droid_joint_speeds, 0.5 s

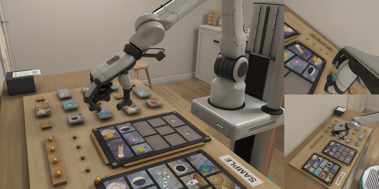R joints -10 6 110 -29 29 20, 670 95 65, 8 -2 -100, 100 -3 8, 30, tips 23 30 156, 23 102 158, 9 62 104, -14 56 90, -31 55 82. Torso joints 380. Base. Camera 910 821 442, -41 -82 -39, -89 45 0

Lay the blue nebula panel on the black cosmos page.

[0.47, 0.28, -0.38, 0.75, 0.13, -1.08, 0.78, 0.000, 0.000, 0.000, 0.000, 0.000, 0.000, 0.000, 0.000, 0.002, 0.000, 0.002, 0.004, 0.001, 0.000, 0.005, 0.000, 0.000, 0.000, 0.000]
